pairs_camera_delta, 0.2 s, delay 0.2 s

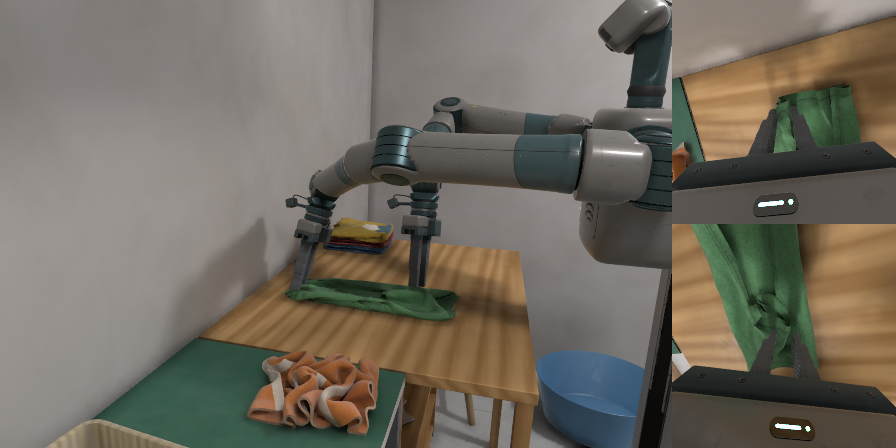R 205 146 1276, -8 100 1, 59 4 80, 28. L -95 154 1283, -27 96 5, 29 3 96, 26. Base. Camera 1254, 1 -97 -24

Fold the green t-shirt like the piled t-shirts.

R: position x=+5 y=-8 z=+16 rotation rx=+1.7 ry=+0.1 rz=-0.5 | L: position x=+5 y=-9 z=+15 rotation rx=+4.6 ry=+0.6 rz=-1.2 | base forward=+0 left=+0 turn_left=+0.0
